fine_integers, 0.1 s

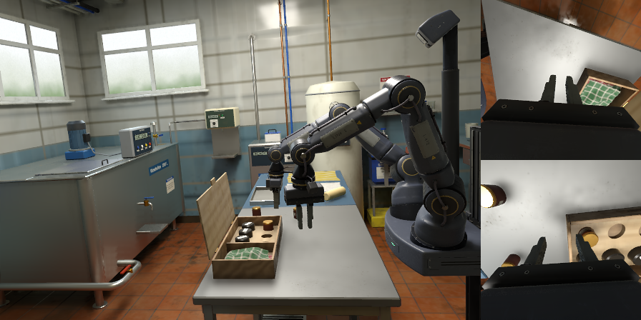R 591 -261 974, 5 -1 -100, 3 100 0, 54. L 473 258 1052, 2 -10 -100, 98 19 0, 18. Base. Camera 468 1398 1433, 16 -98 -15, -99 -15 -8
59146,-26128,97377,494,30948,-80,5372,47284,25822,105184,19513,23642,-997,1760,0,0,0

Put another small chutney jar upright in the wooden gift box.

56625,-30486,96783,857,30786,-44,5772,47297,25798,105190,19512,23644,-986,1760,-6,8,0
